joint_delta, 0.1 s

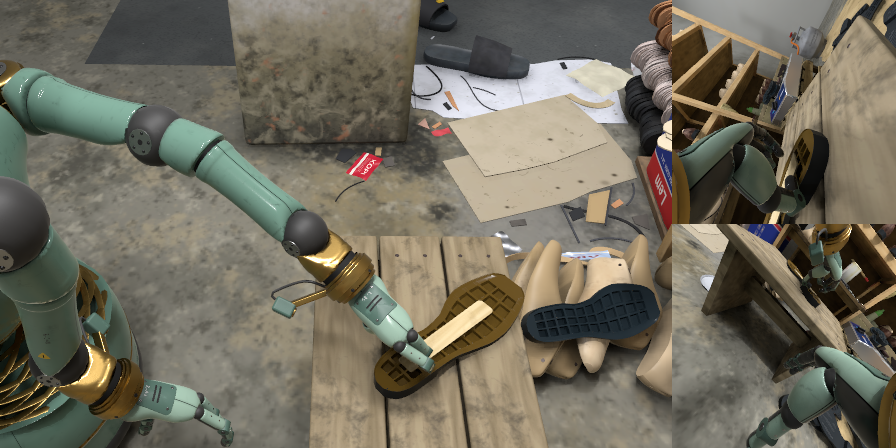R joints 132 -6 12 143 15 49 -3, 330 -131 205, 0 0 -100, 100 0 0, 81, tips 13 -10 103, 18 89 104, 3 90 105. L joints 97 -16 26 33 -25 -7 -27, 605 -58 272, 49 1 -87, -59 74 -32, 17, tips 13 -19 90, 14 -60 92, 5 -37 58. Torso joints 21. Camera 528 -491 950, -3 69 -72, 100 4 0

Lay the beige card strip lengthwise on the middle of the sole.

R500500500500500499500500 L499500500501500502500505t501505500i500500500m500500503
